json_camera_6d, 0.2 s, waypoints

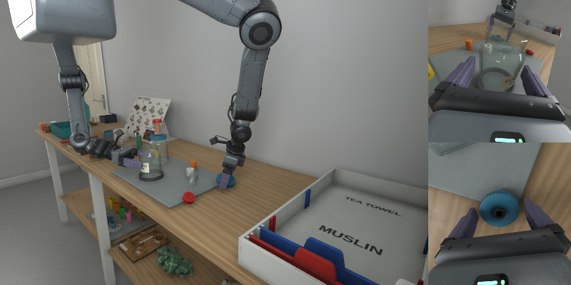R 47 139 944, -21 86 46, 27 -40 88, 94. L -278 73 987, 97 22 -15, -20 26 -94, 94. Camera 416, 0 -96 -27
{"right": {"position": [0.047, 0.139, 0.944], "rotation": [-0.939, -0.311, 0.147, 0.269, -0.397, 0.877], "gripper": 0.094}, "left": {"position": [-0.278, 0.073, 0.987], "rotation": [0.166, -0.940, -0.298, -0.203, 0.263, -0.943], "gripper": 0.094}}

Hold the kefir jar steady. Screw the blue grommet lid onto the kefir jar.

{"right": {"position": [0.047, 0.139, 0.943], "rotation": [-0.939, -0.310, 0.148, 0.269, -0.398, 0.877], "gripper": 0.094}, "left": {"position": [-0.258, 0.079, 0.985], "rotation": [0.169, -0.939, -0.299, -0.203, 0.263, -0.943], "gripper": 0.094}}
